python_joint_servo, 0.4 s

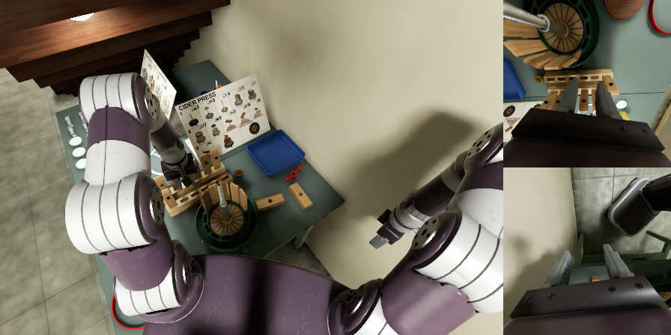R joints 29 34 30 108 0 8 -80, 339 -342 216, 0 0 -100, -78 63 1, 60. L joints 21 19 45 93 1 23 8, 387 311 263, 0 -1 -100, -51 86 -1, 34. Torso joints 888. Base. Camera 13 13 973, 56 11 -82, 19 -98 0
right.servo_j([0.504, 0.587, 0.524, 1.891, 0.007, 0.142, -1.404])
right.gripper.move(0.060)
left.servo_j([0.366, 0.324, 0.784, 1.626, 0.023, 0.408, 0.145])
left.gripper.move(0.034)
torso.move(0.888)
base.move(0.000, 0.000, 0.000)

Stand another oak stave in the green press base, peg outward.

right.servo_j([0.504, 0.587, 0.524, 1.892, 0.005, 0.142, -1.402])
left.servo_j([0.489, 0.468, 0.766, 1.514, 0.007, 0.391, 0.874])
